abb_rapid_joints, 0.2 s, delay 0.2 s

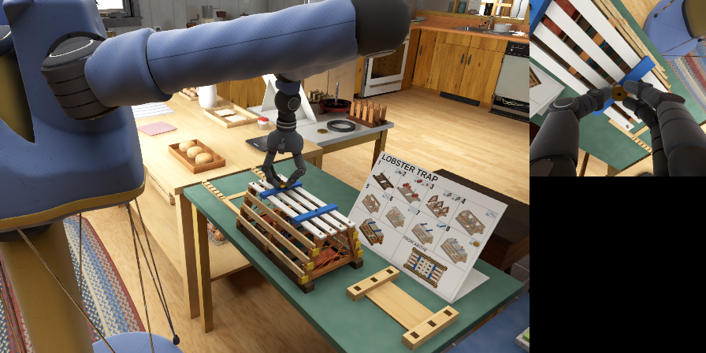R joints 107 30 -116 125 -67 2 40, 600 -98 981, -1 2 -100, -79 61 2, 17, tips 0 -21 176, 15 18 177, -15 19 177. Torso joints 774. Camera 96 -1127 1575, 35 82 -45, 92 -39 1
MoveAbsJ [106.6,29.9,-116.2,125.0,-67.0,2.0,39.8], vmax, fine, tool0;
g_MoveTo 16.6;
Set_thumb [0.0,-20.5,176.0];
Set_index [15.2,18.3,176.9];
Set_middle [-15.2,18.9,177.5];
Set_torso [774.0];

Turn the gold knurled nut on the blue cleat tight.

MoveAbsJ [104.8,30.9,-113.8,125.7,-68.9,0.3,85.2], vmax, fine, tool0;
g_MoveTo 1.6;
Set_thumb [0.0,-7.4,171.0];
Set_index [15.2,11.3,174.9];
Set_middle [-15.2,9.9,174.5];
